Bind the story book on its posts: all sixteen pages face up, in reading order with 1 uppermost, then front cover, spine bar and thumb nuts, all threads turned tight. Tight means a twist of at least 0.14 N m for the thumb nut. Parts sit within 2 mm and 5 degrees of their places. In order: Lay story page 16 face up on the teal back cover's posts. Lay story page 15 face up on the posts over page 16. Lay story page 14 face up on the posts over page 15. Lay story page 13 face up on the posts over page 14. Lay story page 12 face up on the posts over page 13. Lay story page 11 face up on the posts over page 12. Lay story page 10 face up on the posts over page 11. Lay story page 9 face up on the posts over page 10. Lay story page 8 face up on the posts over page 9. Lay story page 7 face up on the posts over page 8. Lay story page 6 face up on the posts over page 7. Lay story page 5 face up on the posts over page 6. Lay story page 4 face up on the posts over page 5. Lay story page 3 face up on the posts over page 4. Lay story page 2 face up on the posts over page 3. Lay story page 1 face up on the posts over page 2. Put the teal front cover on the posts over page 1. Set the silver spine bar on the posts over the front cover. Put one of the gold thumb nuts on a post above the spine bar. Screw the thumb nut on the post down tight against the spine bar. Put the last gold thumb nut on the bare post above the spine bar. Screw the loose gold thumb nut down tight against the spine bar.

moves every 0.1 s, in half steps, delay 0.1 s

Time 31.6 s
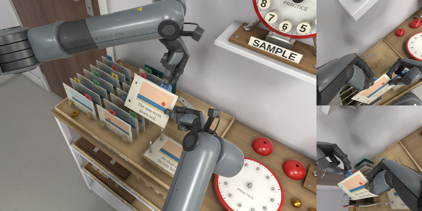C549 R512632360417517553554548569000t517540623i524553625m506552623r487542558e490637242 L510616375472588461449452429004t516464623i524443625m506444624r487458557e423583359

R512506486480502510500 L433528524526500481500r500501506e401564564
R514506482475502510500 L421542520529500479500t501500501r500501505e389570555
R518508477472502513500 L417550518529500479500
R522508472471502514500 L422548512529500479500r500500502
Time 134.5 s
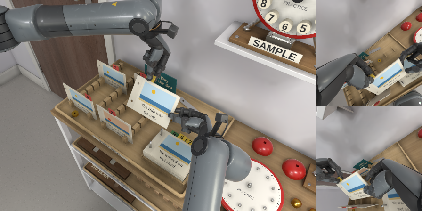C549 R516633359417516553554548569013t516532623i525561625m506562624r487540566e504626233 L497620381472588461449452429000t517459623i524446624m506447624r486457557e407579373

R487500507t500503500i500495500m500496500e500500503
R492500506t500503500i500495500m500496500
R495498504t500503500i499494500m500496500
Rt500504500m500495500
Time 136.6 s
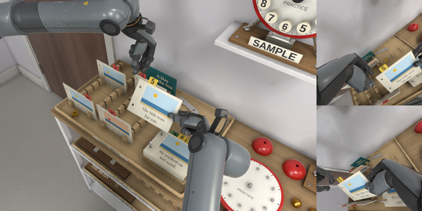C549 R515634358417517553551559563000t516539623i524553625m506552623r487542557e505624233 L485618386481594473446467423012t517467623i525439625m506439624r487459562e394579379

R522510472469502515500 L400540498524502485500
R523508471469502515500 L403540499524502485500
R522508472469502515500 L404540500523500484500
R520508473467502516500 L404540500523500484500
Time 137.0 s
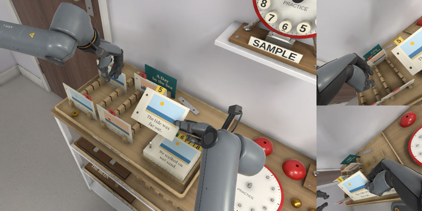C549 R520636352415519550545576546000t516539623i524553625m506552623r487542557e509619233 L464627388494599491443489419012t517468623i525439625m506439624r487459566e364584383

R520508473467502516500 L407542501524500485500
R520512473469502515500 L427546498519502489500
R522518472469502515500 L450550499511502492500
R523526474469502515500 L474546501506500495500
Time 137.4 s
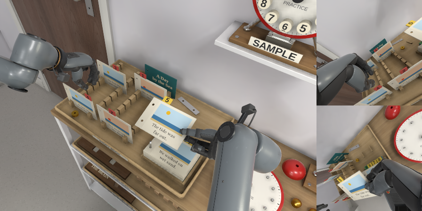C549 R524639346414520546533591523000t516539623i524553625m506552623r487542557e513613236 L445638388506600507442509419012t517468623i525439625m506439624r487459566e337584376

R522534476471502514500 L491536501
R518538477474500512500 L497520500
R513536481477500509500
R509528486483500507500 L500500500
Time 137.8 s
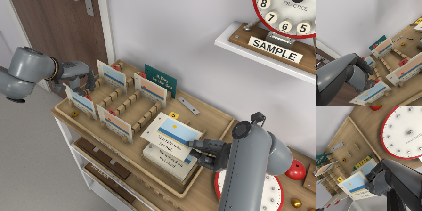C549 R528646341412521543525597505000t516540623i524553625m506552623r487542557e514611240 L444643388506599509443511419012t517468623i525439625m506439624r487459566e336586375

R506522491489500505500 L500500500
R504512495494500502500
hold
hold
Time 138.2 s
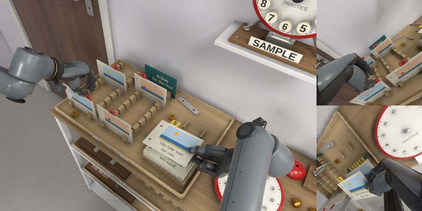C549 R529650339412521542522598498000t516540623i524553625m506552623r487542557e514611243 L444643388506599508443510419012t517468623i525439625m506439624r487459566e336586375

hold
R501506502
R500514503499502498500
R500510503
R500504500
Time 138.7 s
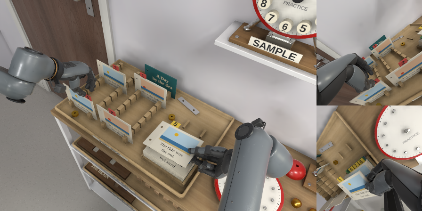C549 R529652340412522542523597497000t516540623i524553625m506552623r487542557e514611243 L444643388506599508443510419012t517468623i525439625m506439624r487459566e336586375

R500500500
hold
hold
R500504500500498500500 L498512501e498496501
R500510500 L497522500
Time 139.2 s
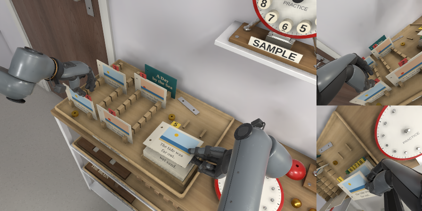C549 R530653340412522542523597497000t516540623i524553625m506552623r487542557e514611243 L444644388506599508443510419012t517468623i525439625m506439624r487459566e336585375

R500514500 L498528501
R500516500t505529486i498479490m500488493r500501499 L500530500t500498500i500503500m500502500
R500518500 L498522501t500496500i500505500m500504500
R500516500 L499510498m500504500
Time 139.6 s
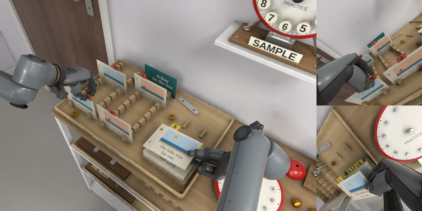C549 R530656340412522542523597497000t516539623i524553625m506552623r486543557e514612244 L444649388506599508443510419010t517467623i525440625m506440624r487459566e337588375

R498510501 L499504498t500496500i500505500m500505500
L500502500t500496500i500505500m500505500
Li500505500m500505500
Lt500501500i500501500m500500499
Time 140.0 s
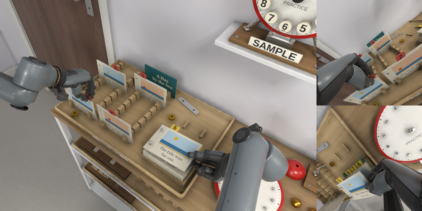C549 R530658340412522542523597497000t516539623i524552625m506552624r486543556e513613245 L444650388506599508443510419001t517463624i524446625m506445625r487459566e337589375

Rt503523490i499485493m500491495 L500496500t501488496i500506497m500504497r500500499
R497498500498500497500t501508497i500495498m500497498 L500478500t503476489i499511494m500509494r500500497
R497498500496500495500t500499500i500501500m500501500 L501456502t505468484i499516492m500514492
R497498500495500494500t500499500i500501500m500501500 L503436508494500505500t505471485r500500497
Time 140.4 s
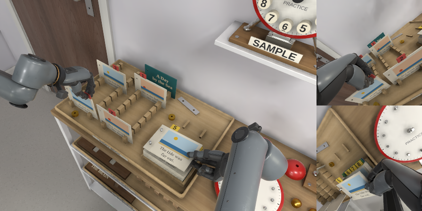C549 R530657340412524541525597496000t516539623i524553625m506553624r486543556e513612244 L444647388506599508443510419000t517460623i524447624m506446623r487459565e337588375

R494498499494500492500t500498500i500502500m500501500 L509424516487500509500r500500497
R494498499494500492500t500498500i500502500m500502500 L518416524479500515500
R496500501495500494500t500494500i501509500m500506500r500499502 L523416532472500520500r500500497
R500502500492500489500t500494500i501508499m500506500r500499505 L534418530471500521500
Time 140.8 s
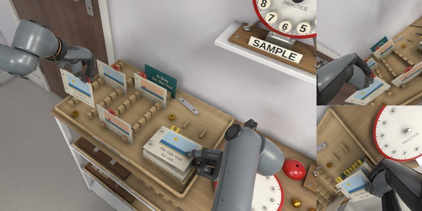C549 R529657340414531540530595492003t516536623i524556625m506555624r486543556e514612243 L446630392498600497442496418000t517459622i524447624m506447623r487459561e339580377

R505502496488500484500t501497500i500505499r500499505 L546428519472500520500r500500497e580482526
R510506493485500479500m500502501r500499505 L569454493476500515500e602494525
R515508489482500476500i500499500r500499505e510484500 L589482470484500512500e612508518
R518506487486498481500r500499504 L598498461489500508500r500499498e612514508
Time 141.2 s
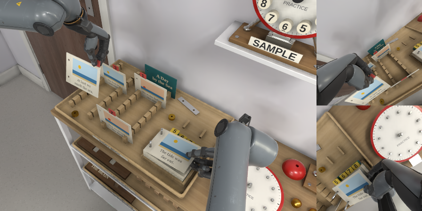C549 R530659338419546537542589483013t517532623i525562624m506561624r487542562e515610243 L458618393485596477444473422000t517459622i524447624m506447623r487459558e357576383

R521496488492498486500t500498501i500502500m500503500r500499503 L597504460492500506500e608506499
R513488491504498492500r500499502 L596508458492500506500
R506472498516496496500 L598504459492500506500i499517492r500498499
R507460500525494497500t500499500 L597504457492500506500
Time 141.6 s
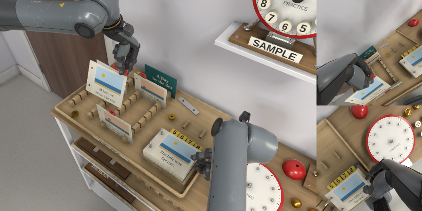C549 R534658337423554535551584482017t517530624i525564624m506564625r487540566e516607242 L479618384479593470446464424000t517459622i524447624m506447623r487458557e382578383

R508450501531494495500 L596504458494500505500
R505450504534494495500 L594506459494498505500
R500452507535492494500 L591504462491498504500
R493460515535492494500 L581504466492500503500
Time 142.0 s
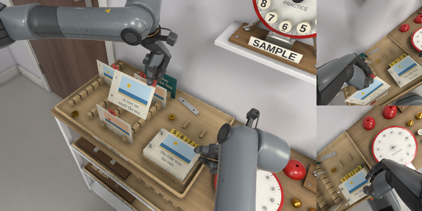C549 R535646338423547544555583508018t517529624i525564624m506564625r487540566e516608231 L503619374474589463449455427000t517459622i524447624m506447623r486457556e411577371

R486468522534492495500 L569504472495500504500
R480476527534492495500 L549504482497500502500
R473482534536492496500 L530502491
R468484538536492496500 L515500497
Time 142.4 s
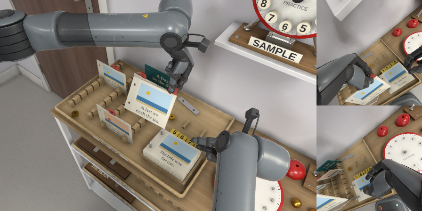C549 R531640344422537550557575533018t517529624i525564624m506564625r487540566e513612228 L514620369471587461449451429000t517459622i524447624m506447623r486457556e424575359

R470482537535494494500 L506498501
R470484534535494494500 L503500500
R473484532535494494500
R473484532534492495500
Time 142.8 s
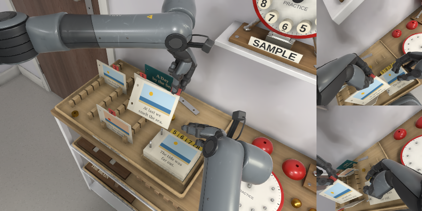C549 R525636351421528554558563552018t517529624i525564624m506564625r487540566e510617228 L515620369472588461449452429000t517459622i524447624m506447623r486457556e425575358

R473486531531494495500
R480488527525496497500
R486492518516496498500
R493496507509498499500 L499498498
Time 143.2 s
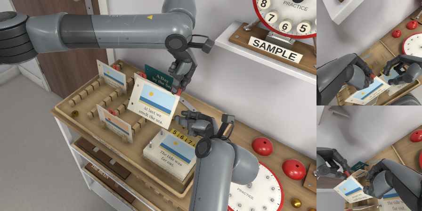C549 R521633357419520556557549566018t517529624i525564624m506564625r487540566e506623230 L515620369472588461449452428000t517459622i524447624m506447623r486457556e425575358

hold
hold
hold
R496496495496496498500 L500500500498500501500
R494492492492492496500
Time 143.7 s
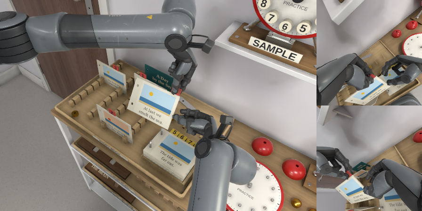C549 R520633357419519555557547568018t517529624i525564624m506564625r487540566e506623231 L515620369472588461449452428000t517459622i524447624m506447623r486457556e425575358

R489494498493494497500
R483498507t500503500i500498500m500497500
R479500512500498500500t500505500i500496500m500495500
R481500514t500505500i500496500m500495500
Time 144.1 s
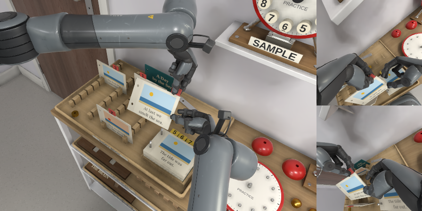C549 R517632357417522552555548568016t517531624i525563624m506563625r487540566e507622232 L515620368472587460449451429000t517459622i524447624m506447623r486457556e426574358

R484500512t500505500i500495500m500494500
R489500508t500505500i500495500m500494500
R492500503t500505500i500495500m500494500
R494500502t500505500i500495500m500494500
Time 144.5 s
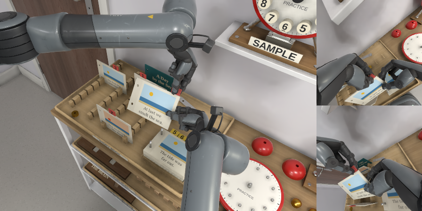C549 R514632360417522551555548568005t517536624i525558625m506557625r487540566e506623233 L515620368472587460449451429000t517459622i524447624m506447623r486457556e426574358

Ri500495500
Rt501506498i500497499m500497498
R498500501t502519492i499492496m500492494r500500498
Rt504530485i499487493m500486491r500500497
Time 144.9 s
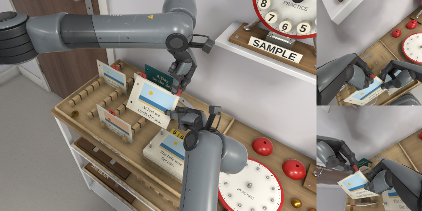C549 R514632360417522551555548568000t517538624i524555625m506553626r487540566e506623233 L515620368472587460449451429000t517460622i524447624m506447623r486457556e426575358

Rt504532484i499485493m500485491
Ri499484493m500484491r500500497
Rr500500497 Lt504479490i499513494m500510495
L500498500t501493497i500505498m500503498
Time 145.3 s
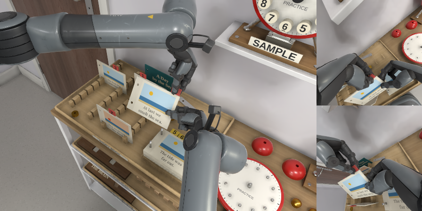C549 R513632360417522551555548568000t516541623i524555624m506553624r487540563e506623233 L515620368472587460449451429000t517459622i524447624m506447623r486457556e426574358

Rr500500497 Lt500501500i500499500m500499500
Lt500501500
L501496502t500501500i500498500m500498500
Rr500501498 L504480509t500501500i500498500m500498500
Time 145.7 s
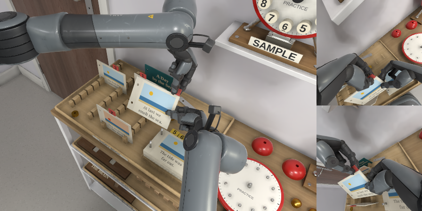C549 R513632360417522551555548568000t516540623i524554624m506553624r487540560e506623233 L515620369472587460449451429001t516462623i524445625m506445624r486457556e426574358

R499502498 L504466519502500499500t500503500i500496500m500496500
R503502493494502502500e508490494 L489472535506500495500
R507502490487502507500t505530484r500501499 L466488552511500492500i500496500r500501502e451500558
R512504486483502510500 L444508565515500489500t500502500m500498500r500501505e420512577
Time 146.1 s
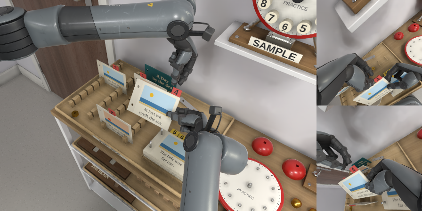C549 R514633359417523551555551566000t516540623i524555624m506553624r487541558e507622232 L514614374474589463448455427007t516465623i525441625m506441624r486457556e426572358

R514506482477502512500 L430522570516500488500t500502501m500498501r500501505
R516508478473504514500r500501499 L423530568518500487500r500501505
R520508476470504517500 L425530564518500487500t500502501r500501505
R522510472468504518500 L427528563518500487500r500501505
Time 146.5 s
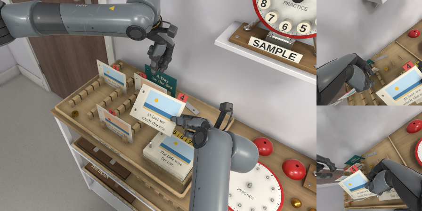C549 R517635355416523549550568554000t517541623i524555624m506553624r486542557e510618232 L499620390483595476445470422011t516467623i525439625m506439625r487458562e406576374

R522510472470504517500 L428528564516500488500r500501504
R521510475470504517500 L428530567516500488500e407510525
R520510476470504517500 L428530567518500487500
R521512475470502517500 L426530565518500487500
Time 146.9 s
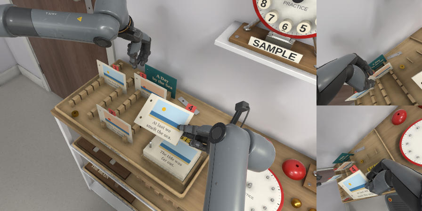C549 R522637349414522547541584535000t517541623i524555624m506553624r486543557e513614233 L484626405492599489443486419012t516468624i525439625m506439625r487460567e384580382

R520518473470502517500 L425528564518500487500
R521526475469504515500 L428528564519500489500
R520536476471504514500 L433532561517500490500
R516538478475502513500 L445540550513500491500
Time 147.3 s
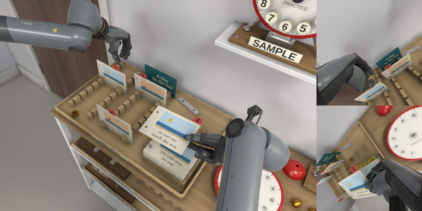C549 R526641343413522544531594513000t517541623i524555624m506553624r486543556e515610237 L468633419502600503442503419012t516468624i525439625m506439625r487460567e365583383

R513538483479502512500 L461546535508500494500
R511534487484502509500 L478542518505500496500e485510496
R507526490489502505500 L492534506
R504512495494500502500 L498518501
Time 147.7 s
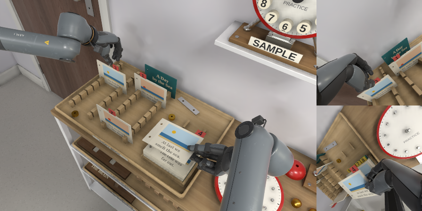C549 R529649340412521542522597499000t517541623i524555624m506553624r486543556e515610242 L461642426506599508442510419012t516468624i525439625m506439625r487460567e356586382

hold
R499500498500500500500
R499500498
R500500500
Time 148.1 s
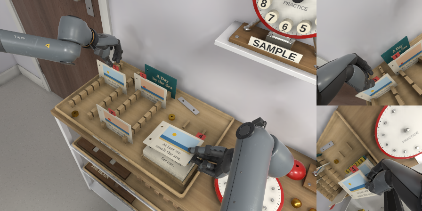C549 R529650339412521542522598497000t517541623i524555624m506553624r486543556e515610242 L461643426506599508442510419012t516468624i525439625m506439625r487460567e356587381

R500506500504498499500
R500510500506498498500
R499508498
hold
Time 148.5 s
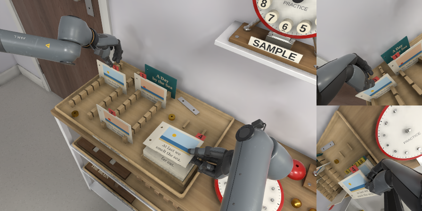C549 R529652339411520542523597500000t517541623i524555624m506553624r486543556e515610242 L461643426506599508442510419012t516468624i525439625m506439625r487460567e356587381

R500500500
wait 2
R500500500
L500502500
R500504500503498500500 L502510503
R500510500 L506520505
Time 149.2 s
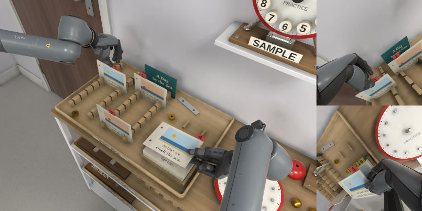C549 R529652339412521542523597500000t517541623i524555624m506553624r486543556e515610242 L461643426506599508442510419012t516468624i525439625m506439625r487460567e356587381

R500512500 L505526504
R500514500 L501528502t501496500i500502500m500503500
R500514500 L500520500t501494500i500505500m500505500
R500514500 L498510501m500505500
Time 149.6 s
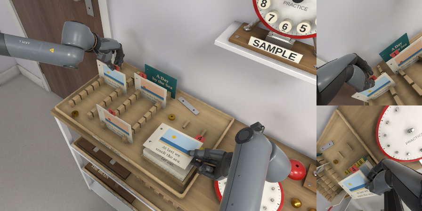C549 R529655339411520541522597502000t517541623i524555624m506553624r486543556e514612243 L462649427506600508442510419010t517466624i525440625m506440625r487460567e357590381

R500508500t506529485i499483492 Lt500495500i500505500m500505500
Lt500495500i500505500m500505500
Lt500498500m500503500
Lt501488495i500505497m500505496r500500499
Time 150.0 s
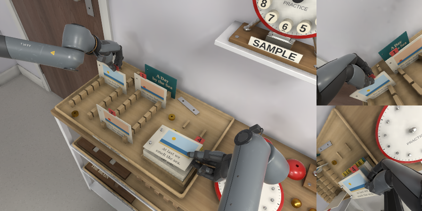C549 R529657339411520541523597502000t517541623i524555624m506553624r486543556e514612243 L462650427506599508442510419000t517462624i524445625m506445625r487460567e357591381

Rt503523490i499487495m500489494 L500498500t503476489i499510495m500510493r500500497
R499500498498500497500t501508497i500496498m500496498 L500480500t505467483i499514493m500514491
R497498500496500495500t500499500i500501500m500501500 L500456500t505470484i499515493r500500497
R494496499495500494500t500499500i500501500m500501500 L500434500i499516493m500515492r500500497
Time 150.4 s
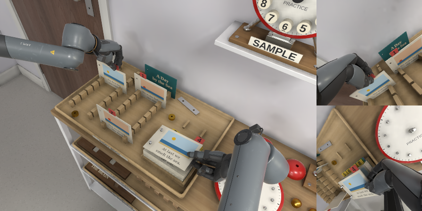C549 R529657339411521541523597501000t517540623i524555624m506553624r486543556e514612243 L462648427506599508442510419000t517459623i524446624m506446624r487460564e357590381

R496496498494500492500t500499500i500502500m500502500 L503422500498500501500t505471485r500500497e496460505
R496498498494500492500t500499500i500502500m500502500 L504408505497500502500r500500497e506450508
R497500500495500494500t500495500i501506500m500507500r500499502 L507402503494500505500
R500502497492500489500t500494500r500499505 L516406491490500507500r500499497
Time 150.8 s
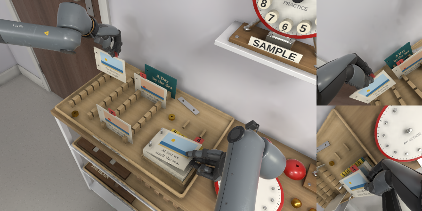C549 R528656339413528540529596496003t517537623i524558625m506556625r486543557e514611242 L463629428505600507442508419000t517459623i524446624m506446624r487459560e357579383

R505502496488500484500r500498506 L531420475487500509500
R508504494485500479500r500498506 L551454451485500511500
R515508489484500477500r500499505 L565488433482500513500r500499498
R519506489486500481500r500500504 L571504424482500513500
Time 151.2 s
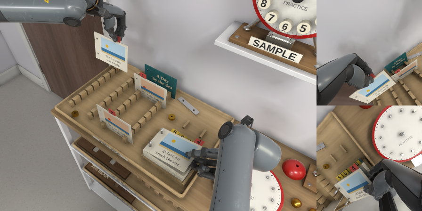C549 R530658338418543537542590487013t517532623i525563625m506562625r487540563e516609241 L471616420498600496442496419000t517459623i524446624m506446624r487459558e370576384

R519498489492500486500t500497500i500502500m500503500 L570506423482500513500e585494495
R513486491503498490500e507488485 L567508425482500513500
R506476495514496495500t500498500i500501500m500502500 L567506425482500513500
R506464501524494495500 L567506422482500513500
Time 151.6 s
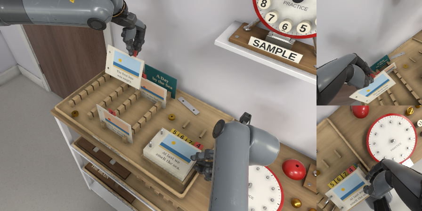C549 R533657336422552535550585484017t517530623i525564625m506564625r487540566e517607240 L484617405489598484443481420000t517459623i524446624m506446624r486458556e384575382

R507456503531494495500 L567508422482500513500
R505452504534494495500 L568506426482500513500
R503454508534494495500 L565506429482500513500
R495462514534494495500 L555506436485500511500
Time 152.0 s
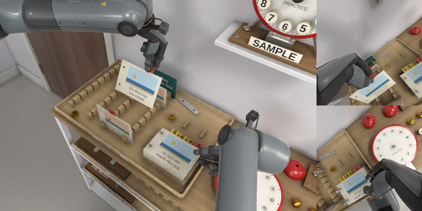C549 R535647337422546543554584508018t517530623i525564625m506564625r487540566e516607230 L500619386478592469446462425000t517459623i524446624m506446624r486458556e408575373

R486470522535492494500 L546506447487500507500
R479476530535492494500 L535504463491500504500
R471480535534494495500 L521502475494500505500
R470484537534494495500 L511500487
